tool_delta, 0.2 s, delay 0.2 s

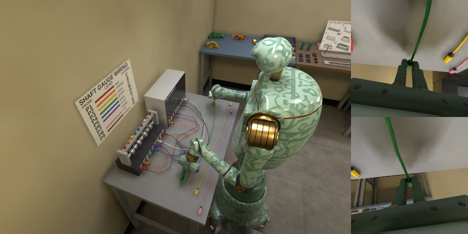R 269 953 1222, 8 77 64, -99 -1 14, 13. L -8 968 530, -40 76 -51, 78 -2 -62, 13. Base. Camera 1014, -3 68 73, 100 5 0

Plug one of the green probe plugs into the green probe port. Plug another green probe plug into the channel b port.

R518582453476501472487 L476445480523500527487 B500500500
